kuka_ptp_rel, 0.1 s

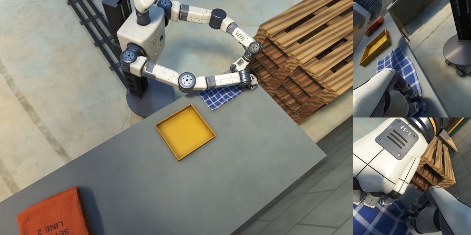R joints 84 -1 -76 34 92 -60 -30, 722 60 817, 0 -1 -100, 51 86 -1, 0, tips 15 38 125, 21 51 126, 4 51 125, -12 47 122, -27 49 109. L joints 84 21 -81 49 118 -94 -92, 618 115 816, 1 1 -100, 52 86 1, 0, tips 15 -33 124, 22 -47 124, 4 -47 125, -12 -47 122, -27 -49 110. Torso joints 531. Base. Camera 613 -823 2006, -15 37 -91, 91 42 2

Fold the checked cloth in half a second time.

R: PTP_REL {A1 0.13, A2 0.43, A3 -0.01, A4 0.75, A5 -0.09, A6 -0.14, A7 0.42}
R: GRIP(0.1)
L: PTP_REL {A1 0.11, A2 0.36, A3 0.11, A4 0.78, A5 0.03, A6 0.03, A7 0.48}
